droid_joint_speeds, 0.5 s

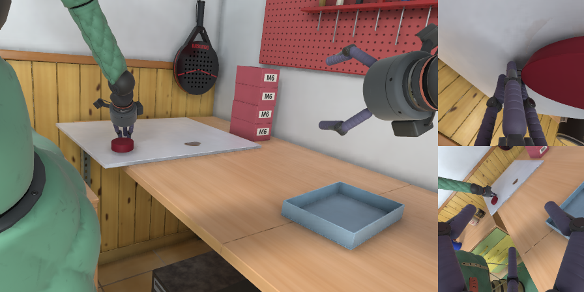R joints 24 22 22 96 64 69 43, 540 -154 291, 28 93 -23, 95 -31 -9, 102. L joints 41 20 49 68 -105 25 26, 484 618 33, 25 52 -82, -35 -74 -58, 18. Torso joints 225. Camera 61 -475 336, 59 77 -26, 81 -58 9

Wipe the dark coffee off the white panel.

[0.00, 0.00, 0.00, 0.00, 0.00, 0.00, 0.00, 0.00, -0.20, 0.28, -0.45, -0.01, 0.45, -0.03, -0.60, 0.87, 0.000]
